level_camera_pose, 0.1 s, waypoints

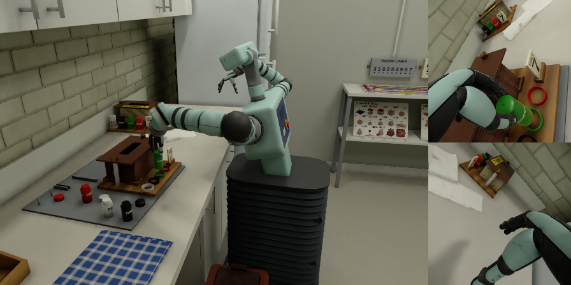R 74 447 1845, 0 100 0, -95 0 30, 81, tips 13 -10 103, 18 89 104, 3 90 105. L -220 512 1160, 1 100 4, 57 3 -82, 29, tips 13 -18 105, 21 -60 106, 5 -60 105. Base. Camera 640, 0 38 93, 100 1 0
R518612711500600500405500530081t500500500i500500500m500500500 L445628540501600504557503418029t500500500i500500500m500500500 B500500500

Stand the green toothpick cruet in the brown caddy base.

R519612711500600500405500530081 L445632540501600504549503413014t501496500i500503500m500499500
